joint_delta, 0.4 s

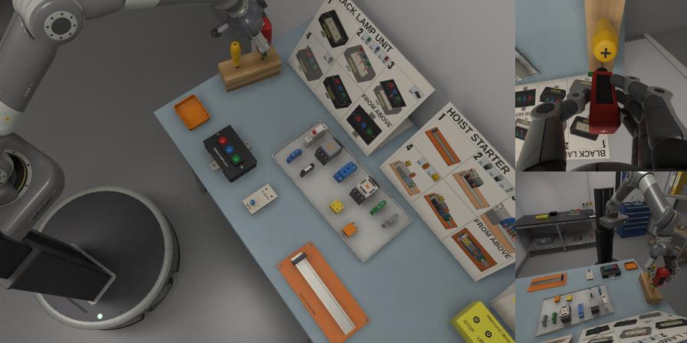R joints 11 48 -12 72 -5 44 -88, 799 -259 194, 34 -19 -92, 56 83 4, 35, tips 0 -27 174, 30 23 177, 0 32 179, -30 27 178. Torso joints 814. Camera 124 -696 1287, 28 18 -94, 56 -83 0

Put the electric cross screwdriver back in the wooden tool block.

R502512503505505480506485t500526490i500489496m500481494r500485495
